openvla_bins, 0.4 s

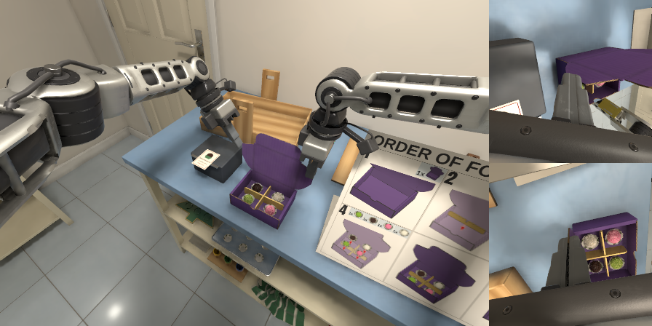R 161 22 511, 0 71 71, -53 60 -60, 1. L -19 -57 595, 50 75 44, 53 14 -84, 0. Base. Camera 511, 0 -70 -71

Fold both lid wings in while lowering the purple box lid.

125 131 125 128 157 157 0 128 133 123 128 128 128 2 128 128 128
